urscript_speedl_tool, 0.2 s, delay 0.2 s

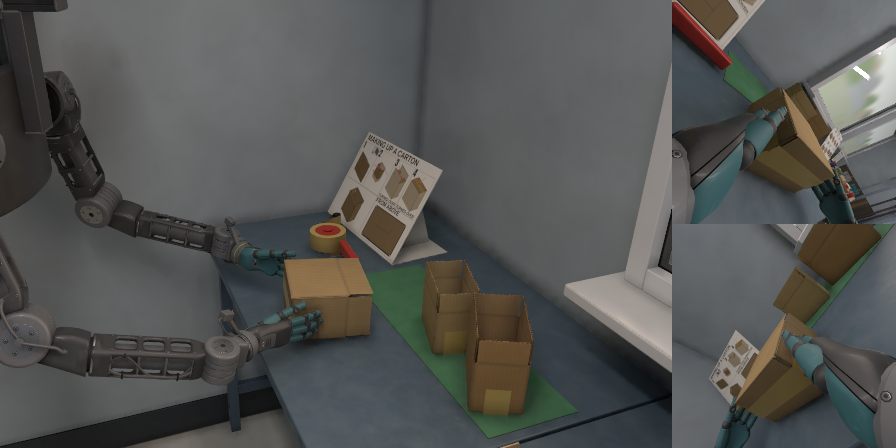R -131 762 1230, -8 2 100, 98 16 8, 28, tips 55 104 74, 26 143 98, 4 152 103, -17 145 97. L -155 767 1391, 18 1 -98, -97 -16 -18, 30, tips 56 -104 74, 27 -145 94, 5 -154 102, -17 -143 99. Base. Camera 1652, 0 41 91, 100 -1 0

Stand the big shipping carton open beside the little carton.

speedl(in_tool([0.073, 0.007, -0.036, -0.17, -0.04, 0.66]), a=5) # right
rq_move(191) # right
set_thumb([0.000, 0.000, 0.000]) # right
set_index([0.000, 0.000, 0.000]) # right
set_middle([-0.001, -0.005, 0.007]) # right
set_ring([0.000, 0.000, 0.000]) # right
speedl(in_tool([0.080, -0.015, -0.031, 0.16, -0.03, -0.59]), a=5) # left
rq_move(184) # left
set_thumb([0.000, 0.000, 0.000]) # left
set_index([0.000, -0.007, -0.009]) # left
set_middle([0.000, 0.000, 0.000]) # left
set_ring([0.000, -0.012, -0.018]) # left
set_base([0.000, 0.000, 0.00])
